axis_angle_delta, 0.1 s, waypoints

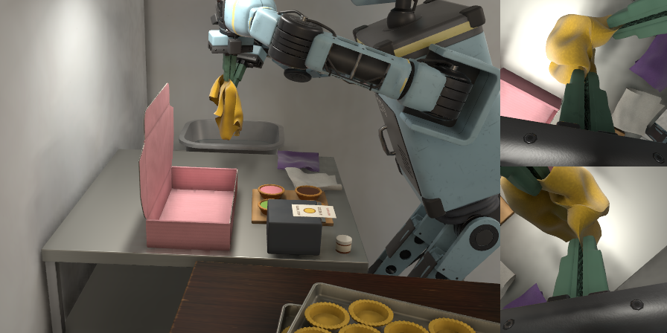R 521 -139 238, 34 48 -81, 86 -51 6, 2. L 530 -70 275, 6 -18 -98, -95 -33 1, 2. Base. Camera 460 1450 580, 0 -94 -35, -100 -1 3

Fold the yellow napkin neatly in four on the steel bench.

right position: -0.9 -1.4 3.3; rotation: -0.44 0.22 0.87 17.1; gripper: 0.0
left position: -1.2 -0.7 1.4; rotation: -0.18 -0.05 -0.98 10.4; gripper: 0.0
base: 0.0 0.0 0.0
